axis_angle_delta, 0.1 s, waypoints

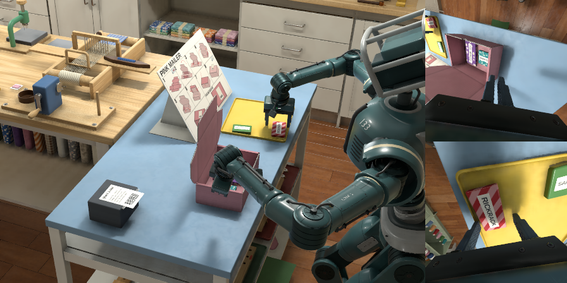R 418 -390 25, 2 -27 -96, 99 11 -1, 70. L 486 199 146, 15 -51 -85, 11 86 -50, 8. Base. Camera 195 1510 1199, 20 -81 -56, -97 -26 3

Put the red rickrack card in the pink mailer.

right position: 0.1 0.0 -0.4; rotation: 0.54 -0.84 -0.03 0.4; gripper: 7.0
left position: 0.1 -0.2 -0.1; rotation: 0.98 0.10 0.20 0.5; gripper: 0.9
base: 0.0 0.0 0.0
